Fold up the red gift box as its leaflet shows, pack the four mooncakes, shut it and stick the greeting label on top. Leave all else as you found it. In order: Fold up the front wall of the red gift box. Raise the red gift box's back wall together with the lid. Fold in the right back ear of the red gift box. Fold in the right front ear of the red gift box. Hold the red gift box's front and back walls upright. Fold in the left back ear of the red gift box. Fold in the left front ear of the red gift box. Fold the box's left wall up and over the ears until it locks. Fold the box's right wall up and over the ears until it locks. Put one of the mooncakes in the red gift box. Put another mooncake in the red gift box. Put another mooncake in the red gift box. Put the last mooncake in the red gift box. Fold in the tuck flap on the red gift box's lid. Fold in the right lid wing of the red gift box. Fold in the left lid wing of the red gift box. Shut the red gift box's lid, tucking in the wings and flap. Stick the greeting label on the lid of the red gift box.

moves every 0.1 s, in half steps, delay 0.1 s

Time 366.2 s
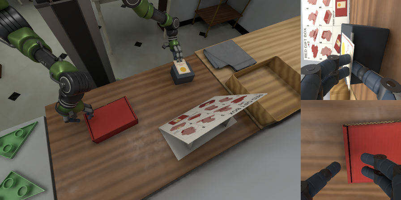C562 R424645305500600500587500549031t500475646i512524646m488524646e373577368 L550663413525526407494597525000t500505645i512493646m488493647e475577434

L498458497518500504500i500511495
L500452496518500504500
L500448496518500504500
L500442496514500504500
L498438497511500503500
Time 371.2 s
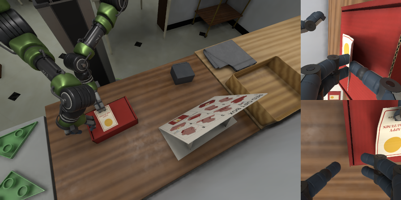C562 R430645293500600500588500547031t500475646i512524646m488524646e383575359 L440654321539557428474582551000t500505645i512492646m488493647e459578425

R555498533
R541498523
R522498515
hold
hold
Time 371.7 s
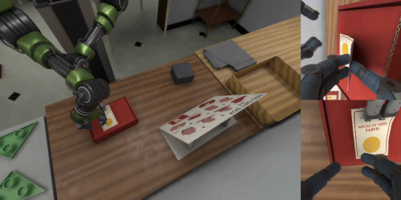C562 R440645298500600500588500547031t500475646i512524646m488524646e388573358 L440654321539558429473581552000t500505645i512492646m488493647e459578425

hold
hold
hold
R500498500 L501500502
hold
hold
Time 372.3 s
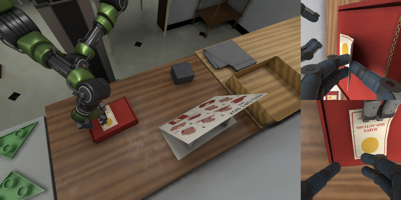C562 R440645298500600500588500547031t500475646i512524646m488524646e388573358 L440654321539558429473581552000t500505645i512492646m488493647e459578425

R517516509504500502500 Lt500487494i500514493
R531536519506500503500
R546550524511500503500
R548556528511500503500
R541552523
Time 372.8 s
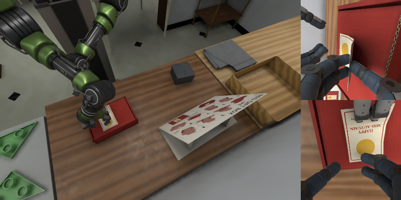C562 R444649300499600503588500547031t500475646i512524646m488524646e392571355 L440655321539558429473581552000t500505645i512493646m488493647e459578425

R527550519505500502500
R513544511
R506538506
R502526503
hold
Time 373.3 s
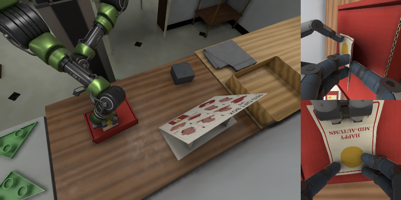C562 R449659303497600507588499547031t500475645i512524646m488524646e401567351 L440655321539558429473581552000t500505645i512493646m488494647e459578425

hold
Rm500501501
hold
R497514502
Rm500502502
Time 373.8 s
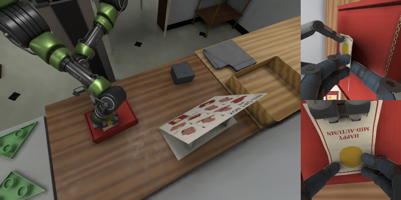C562 R450659303497600506588500547032t500475645i512524646m488523646e402566350 L440655321539558429473581552000t500505645i512493646m488494647e459578424

hold
Rt500501501m500503502 Lt500490495i500510495m500511495
Lt500496499i500503499m500504499
Lt500501500i500499500m500499500
Lt500502500i500498500m500498500
Rm500504502 Lt500503500i500497500m500497500
Lt500504500i500495500m500496500
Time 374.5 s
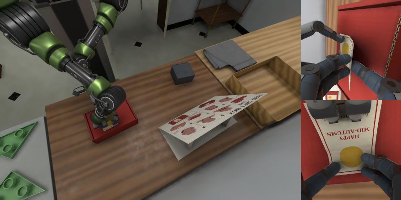C562 R450659303498600506589499547031t500475645i512524646m488523646e402566351 L440655321539558429473581552000t500507646i512491646m488492647e459578425

Lt500513499i500490500m500490499
Lt500513499i500493500
Lt500511499
Rm500504503 Lt500506499m500498500
Rm500505503
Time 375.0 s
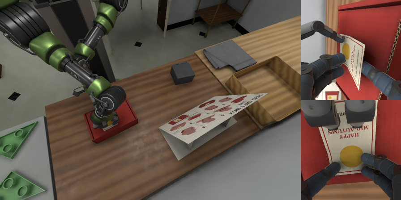C562 R450659303498600506589499547031t500475645i512524646m488523646e402566351 L440655321539558429473581551023t500523645i512482646m488482646e459578424

Lt500501499
Lt500499499
Lt500498500
Rm500506502 Lt500497500
Lt500496500
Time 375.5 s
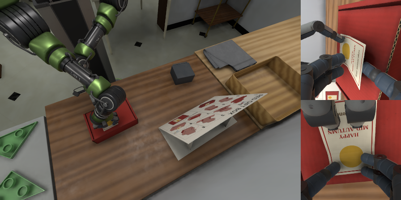C562 R450659303498600506589499547031t500475646i512524646m488523646e402566351 L440655321539558428473581551024t500523645i512482646m488482647e459578424

hold
Rm500507502 Lt500497500
L499500503
L497500506
Rm500507503 L494500513
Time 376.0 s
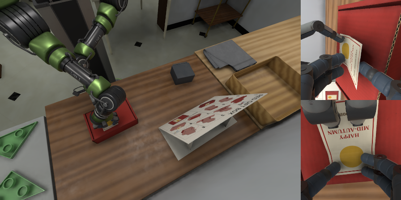C562 R450659303498600506589499547031t500475646i512524646m488523646e402566351 L440654321539558429473581552020t500519645i512482646m488482647e459578425

L492500518t500499500
L488498523t500499500
L486498528
L483498535
Rm500508503 L477498548
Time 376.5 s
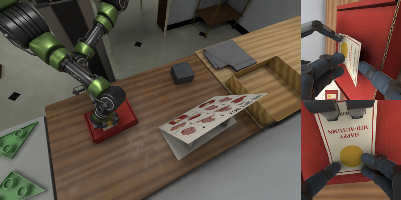C562 R450659303498600506588499547031t500476646i512524646m488523646e402566351 L439655323539558428473582551020t500519647i512482646m488482647e460578426

R498516504502500499500 L469496559
R495516503m500506502 L464496566
L467500563t500501500
Rt500498500 L477502545
hold
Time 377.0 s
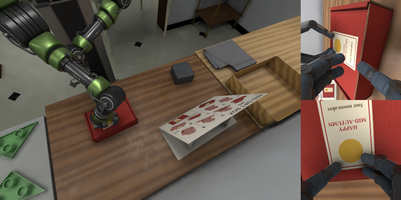C562 R450659303499600506588498547031t500477645i512524646m488525647e402566351 L433654335539558429473581551019t500519646i512482646m488482647e463578431

Rm500505502 L496500509
Rt500498501
Rt500498501
Rt500497501
Rm500505502
Rt500497502
L499500498
L498502497
Rt500496502
Rm500504502
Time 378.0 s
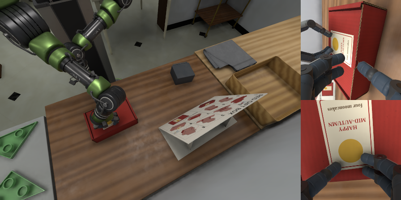C562 R450659303499600506588498547031t500476645i512524646m488525647e402566351 L432654337539558429473581552020t500519646i512482646m488482647e464578432

Rt500495502
hold
hold
R492500507500500500500t500495501 L532486516
R488488511497502499500m500504501 L564474532
R481484527t500494501 L592462549
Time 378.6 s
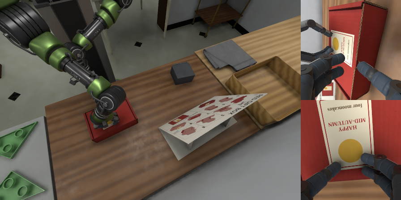C562 R450659303499600506588498547032t500475646i512524646m488525647e402566351 L434654337539558429473581552020t500519646i512482646m488482647e464578432

R475484544496502500500 L603456556
R469486559495502498500t500502499m500498499 L603454561
R464492566495500498500t500504499m500497499 L603456561
R463496569495500498500m500497499 L604456558
R464500566 L600458554
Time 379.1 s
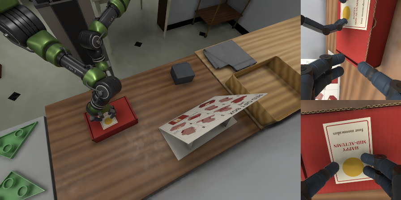C562 R445657312499600503589499546034t500474646i512524646m488526647e392572359 L454646348538559429473581552020t500519646i512482646m488482647e473575451

R467504560496500498500 L573470539
R471508551m500499500 L541482523
R480516537497500499500
R489522520
R497520506 L498500501500500500500
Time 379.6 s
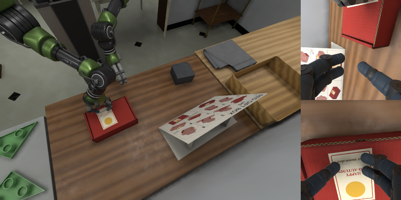C562 R440658322500600500589500546032t500475646i512524646m488524647e382576367 L465641354538559429473581552020t500519646i512482646m488482647e471570464

R501514497 L498500501
R504508491
R506506485
R510506476
R515506466
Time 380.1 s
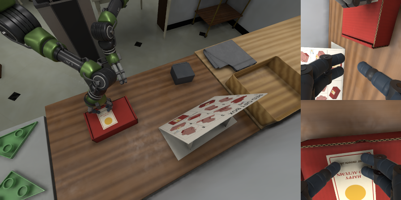C562 R440660322500600500589500546031t500475645i512524646m488523646e383576366 L465641354538559429473581552020t500519646i512482646m488482647e471570464

R519506460
R519506457m500502501
R520506454
R520506454m500503501
R520506454
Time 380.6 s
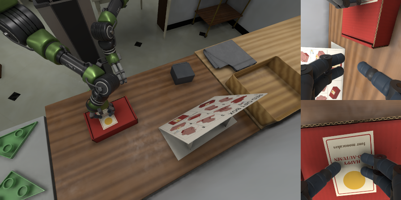C562 R444660314500600500589500546030t500476645i512523646m488522646e389574362 L465641354538559429473581552020t500519646i512482646m488482647e471570464

R520506454m500504501
R520506454
R519506457t500498501
R514506467m500504502
hold
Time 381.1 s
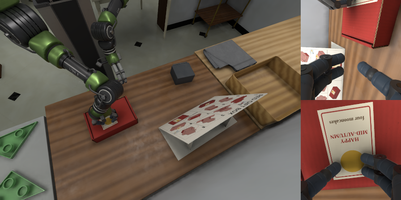C562 R448660306500600500589500546030t500476645i512523646m488523646e396570356 L465641354538559429473581552020t500519646i512482646m488482647e471570464

Rm500503502
Rt500498501m500503502
hold
Rt500497501
R496506498t500493501i500505500m500508502 Lt500504500i500496500m500496500
R496490500t500482501i500513501m500519502 Lt500513500i500487500m500487500
R487470501500502500500t500471500i500521500m500531500 Lt500520500i500480500m500480500
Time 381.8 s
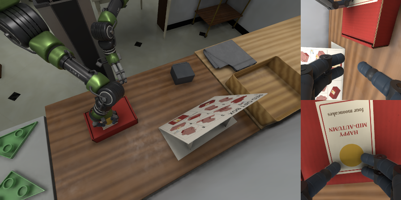C562 R449659305500600500589500546032t500475645i512524646m488523646e398569354 L465641354538559429473581552021t500520646i512481646m488482647e471570464

R463454500499502498500t500465497i500525500m500541497 Lt500524500i500475500m500475500
R437446494495502496500t500483498i500519499m500523497 Lt500525500i500475500m500475500
R408446492494500494500t500496500m500505499
R390448489492500493500t500504501m500494501 Lt500509499
R382450486492500493500i500502500
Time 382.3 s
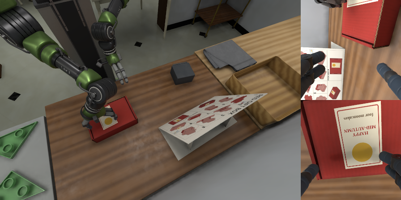C562 R442652304502600498589499545098t500442645i512552646m488561646e388574359 L466641354538559429473581552086t500553646i512449647m488450647e472570465

R379452486492500493500
R378452484492500493500m500498500 Li500499500
R378452484492500493500
R379452486490500494500
R385454487491500496500
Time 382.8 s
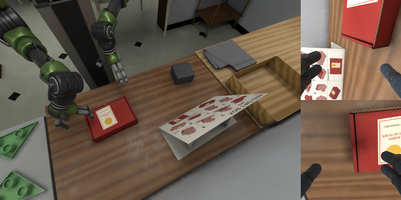C562 R419643300507600493589497545093t500445646i512554646m488554647e369578371 L465641354538559429473581552092t500555645i512446647m488447647e471570464

R415466493494500497500
R451480495
R481492499
hold
hold
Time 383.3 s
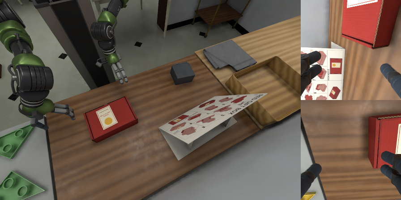C562 R404637298510599490589496545093t500445646i512554646m488554647e361578379 L465641354538559429473581552092t500555645i512446647m488447647e471570464

hold
hold
hold
L499498503
hold
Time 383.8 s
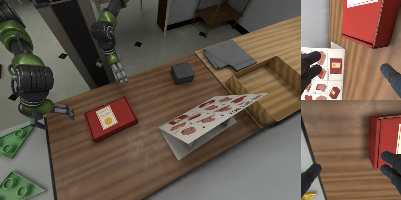C562 R404637298510599489589496545093t500445646i512554646m488554647e361578379 L465641354538559429473581552092t500555645i512446647m488447647e471570464

hold
hold
hold
hold
hold
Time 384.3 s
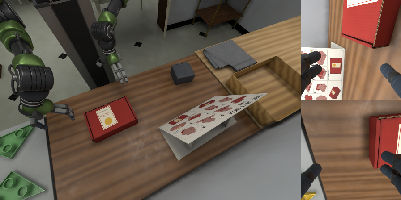C562 R404637298510599489589496545093t500445646i512554646m488554647e361578379 L465641354538559429473581552092t500555645i512446647m488447647e471570465

hold
hold
hold
hold
hold
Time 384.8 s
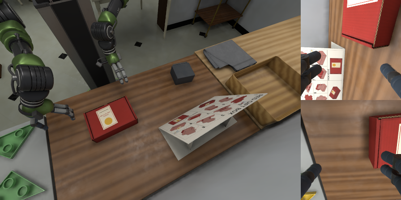C562 R404637298510599489589496545093t500445646i512554646m488554647e361578379 L465641354538559429473581552092t500555645i512446647m488447647e471570465

done
